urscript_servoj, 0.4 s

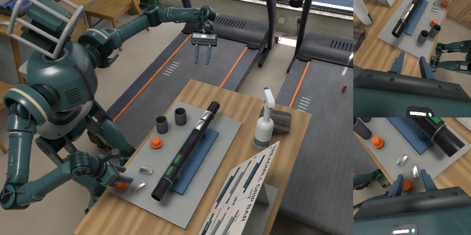R joints 38 52 -21 114 -98 86 -21, 465 -217 115, 30 51 -80, 88 -47 3, 47. L joints 98 74 -84 78 -50 87 -67, 483 382 217, 18 -67 -72, -97 -26 -1, 40. Torso joints 355. Base. Camera 998 -666 1082, -38 58 -72, 87 48 -7
servoj([0.6547, 0.9097, -0.3720, 1.9947, -1.7105, 1.5048, -0.3724]) # right
rq_move(147) # right
servoj([1.7154, 1.2942, -1.4739, 1.3629, -0.8661, 1.5195, -1.1753]) # left
rq_move(162) # left
set_torso([0.355])
set_base([0.000, 0.000, 0.0000])

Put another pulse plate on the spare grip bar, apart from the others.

servoj([0.6816, 0.8710, -0.4248, 1.9169, -1.7238, 1.5252, -0.4228]) # right
servoj([1.7149, 1.2937, -1.4739, 1.3616, -0.8650, 1.5198, -1.1763]) # left
set_base([0.000, 0.000, -0.0003])
